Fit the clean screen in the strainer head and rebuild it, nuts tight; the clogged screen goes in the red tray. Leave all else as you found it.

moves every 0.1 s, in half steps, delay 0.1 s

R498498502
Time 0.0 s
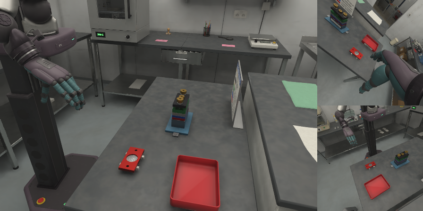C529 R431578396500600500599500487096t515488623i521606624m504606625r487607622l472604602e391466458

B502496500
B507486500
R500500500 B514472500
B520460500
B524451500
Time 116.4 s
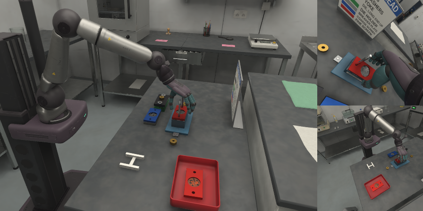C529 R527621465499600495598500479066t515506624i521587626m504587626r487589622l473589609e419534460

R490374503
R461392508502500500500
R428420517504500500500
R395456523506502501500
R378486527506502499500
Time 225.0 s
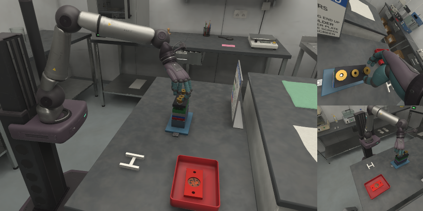C529 R524599456501600500563500423043t515518624i524576626m507575626r490539565l478539559e415532473

R426424514500456500500i500511500m500512500r500501501
R410432519500448500500
R416444519500452500500
R430458515500462502500
R453472509500474502500
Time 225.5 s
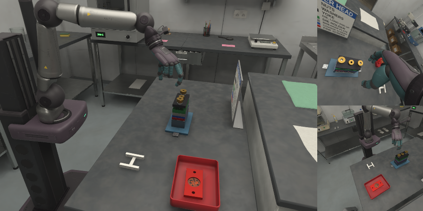C529 R509585460501600500583500444069t515505624i524589625m507589626r490540566l479539559e394527471

hold
R488494501500494500500
hold
hold
hold
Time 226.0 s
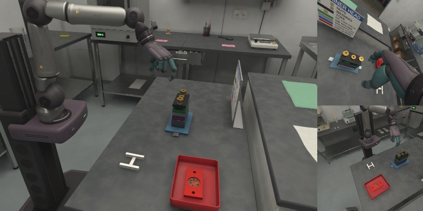C529 R505582461500600500587500451070t515505624i524589626m507589626r490540566l479539559e391526471

hold
R498498498
hold
hold
hold
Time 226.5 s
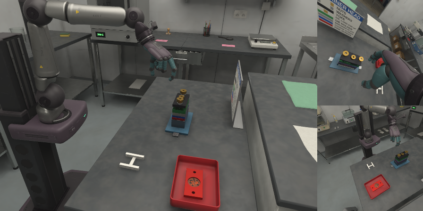C529 R505582461500600500587500451070t515505624i524589626m507589626r490540566l479539559e391526471

hold
hold
hold
hold
hold
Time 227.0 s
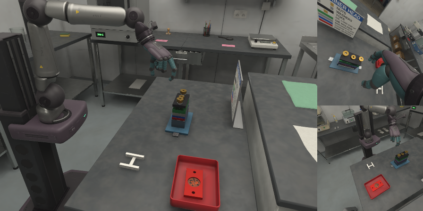C529 R505582461500600500587500451070t515505624i524589626m507589626r490540566l479539559e391526471

done
